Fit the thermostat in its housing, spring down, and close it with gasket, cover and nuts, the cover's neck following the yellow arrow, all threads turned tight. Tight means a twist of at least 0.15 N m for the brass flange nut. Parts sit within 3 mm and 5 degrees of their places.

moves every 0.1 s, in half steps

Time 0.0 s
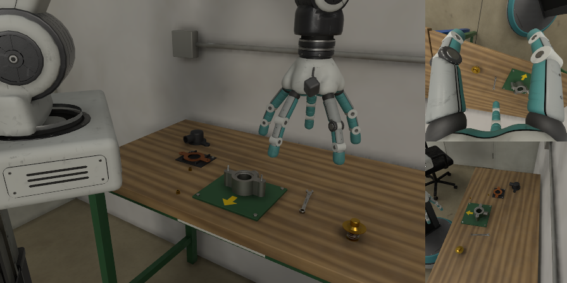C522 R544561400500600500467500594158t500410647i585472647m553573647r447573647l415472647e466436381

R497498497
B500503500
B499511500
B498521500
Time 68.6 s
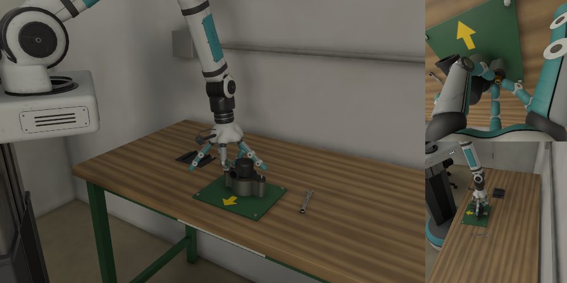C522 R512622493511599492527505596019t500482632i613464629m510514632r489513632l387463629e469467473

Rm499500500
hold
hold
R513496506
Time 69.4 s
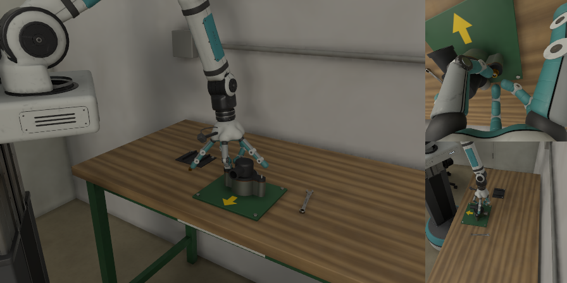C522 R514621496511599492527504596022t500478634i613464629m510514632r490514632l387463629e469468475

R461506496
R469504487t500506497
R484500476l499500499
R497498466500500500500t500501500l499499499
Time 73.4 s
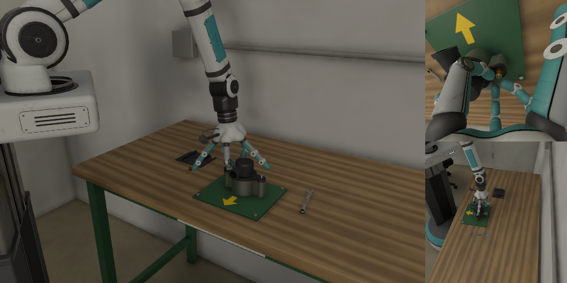C522 R516622495511599492526505596019t500482632i613464629m510514633r489513633l387463629e470469474

R476502516m501500500r501501500
R468502504m501501500
R459506497t500505498
R469504487
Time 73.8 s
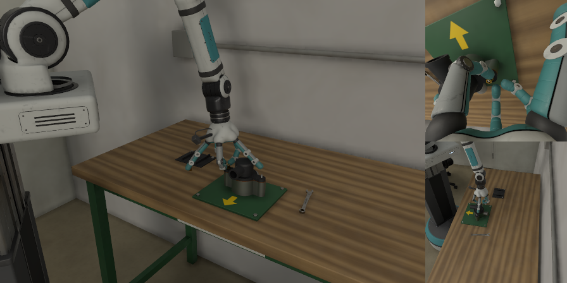C522 R510623496512599492526504596019t500482633i613464629m510514632r490514633l385463627e468468476

R484500476t500503499l499499499
R497498466t500501500
R510496466t500499500
R520496473l503501503
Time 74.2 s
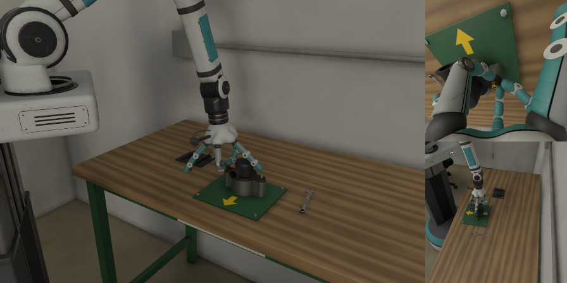C522 R510622491512599492526504597021t500483632i613464629m510514632r496521633l385462627e468466474

R528496482r494493499l502501502
R529496496r492490499
R525498508
R507502514m494498499r500499500
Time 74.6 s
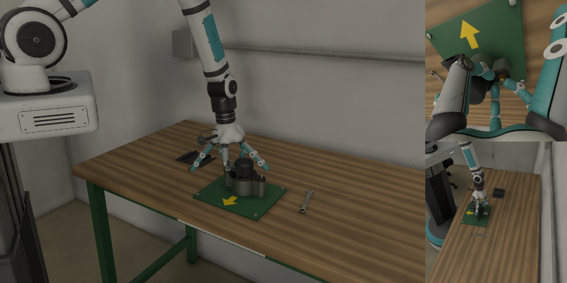C522 R514622491512599492526504596021t500482632i613464629m515515633r488513632l387463629e470468472

R483504512m494498499r501501500
R479502506m496499499
Rm498500500
Rm501501500
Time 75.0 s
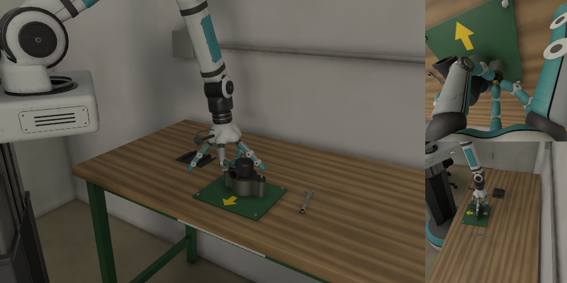C522 R512622493512599492526505596018t500482632i613464629m509514632r489514632l387463629e469468474

hold
hold
R512496505
R521496512
R507498516
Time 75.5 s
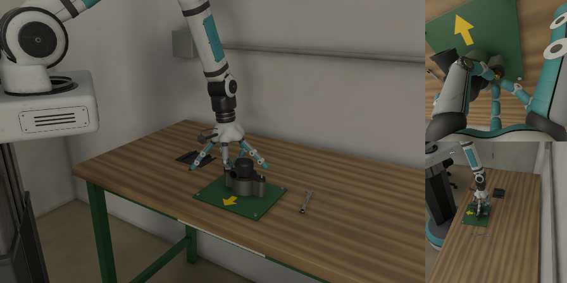C522 R514622495512599492526505596019t500482632i613464629m510514632r489514632l387463629e470468474

R487502515
R475502508
R467504502t500505498
R473504495t500506498
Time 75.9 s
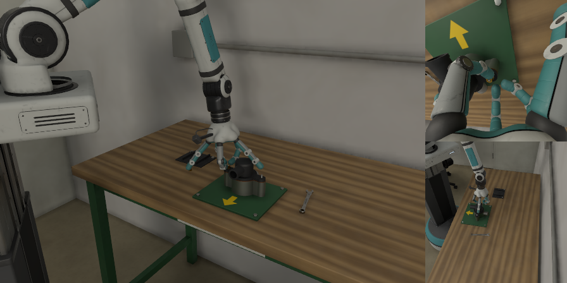C522 R510623496512599492526505596020t500482633i613464629m510514632r489514632l387463629e468468476

R482500485t500505499
R489498473t500501500
R497496469l503500503
R507496472t500498500l503500503
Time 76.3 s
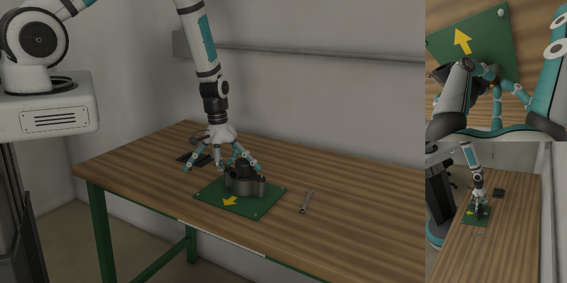C522 R509622493512599492526504596019t500484632i613464629m510514632r491517633l386463628e468467474

R516496474l501500501
R523498482r499495499
R525498492t500500501r500493498
R525498505m497498500r500495499
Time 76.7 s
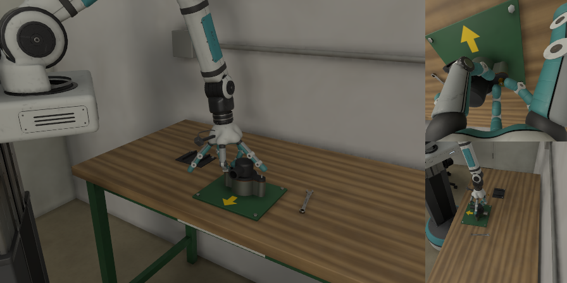C522 R512622490511599492526504596023t500482632i613464629m516516633r490515633l387463629e470467472

R523500516m494497499r499498499
R512502520m493497499r499500500
R501502524m495498499r500501500
R488500521m499500500
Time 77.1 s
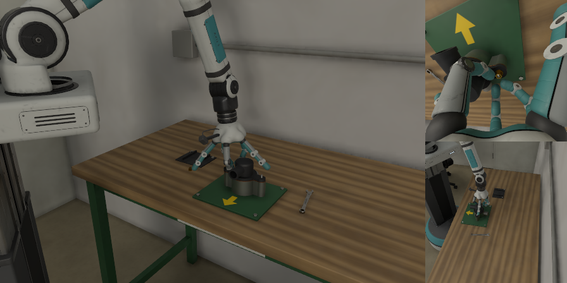C522 R515622495511599492527505596018t500482633i613464629m509513632r490514632l387463629e470469474

R479500516
R471502507
R462506499t500504497m501501500
R463504495t500506496
